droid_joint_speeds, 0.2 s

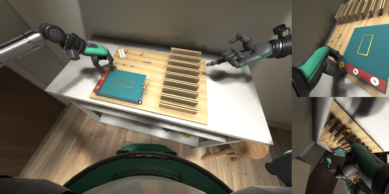R joints 25 65 -10 90 -49 79 -76, 499 -278 198, 19 95 26, 3 26 -97, 56, tips 17 21 106, 27 143 97, 6 40 64, -10 38 59, -21 38 54. L joints 67 66 -65 106 89 -55 -19, 506 206 70, 0 0 -100, -60 80 0, 16, tips 15 -28 125, 24 -59 126, 6 -59 125, -10 -43 56, -22 -41 51. Torso joints 234. Base. Head 1 52. Camera 131 2 447, 50 1 -87, 2 -100 0

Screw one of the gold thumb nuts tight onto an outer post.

[0.00, 0.01, 0.01, 0.01, 0.01, 0.00, 0.00, 0.42, 0.000, 0.000, 0.000, 0.000, 0.000, 0.000, 0.000, 0.000, 0.000, 0.000, 0.000, 0.000, 0.000, 0.000, 0.000, 0.14, -0.50, 0.09, -0.85, 1.00, -0.99, -2.30, 0.99, 0.000, 0.000, 0.000, 0.000, 0.000, 0.000, 0.000, 0.000, 0.000, 0.000, 0.000, 0.000, 0.000, 0.000, 0.000, -0.003, 0.000, 0.000, 0.00, 0.00, 0.00]
